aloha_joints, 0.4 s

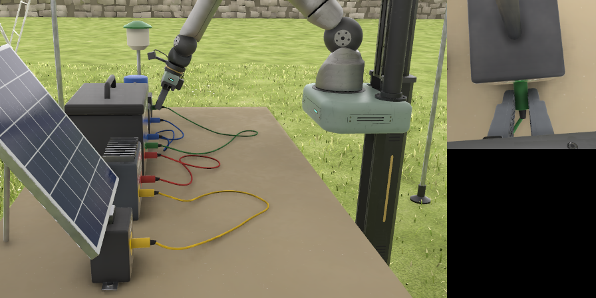R joints 19 44 0 106 45 10 -62, 609 -161 834, 41 0 -91, 0 -100 0, 14. Torso joints 532. Base. Camera 558 1557 1230, -10 -95 -31, -100 9 2
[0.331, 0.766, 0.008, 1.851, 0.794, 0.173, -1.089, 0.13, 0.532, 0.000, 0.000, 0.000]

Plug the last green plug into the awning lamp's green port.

[0.334, 0.763, 0.011, 1.856, 0.794, 0.171, -1.090, 0.28, 0.532, 0.000, 0.000, 0.000]
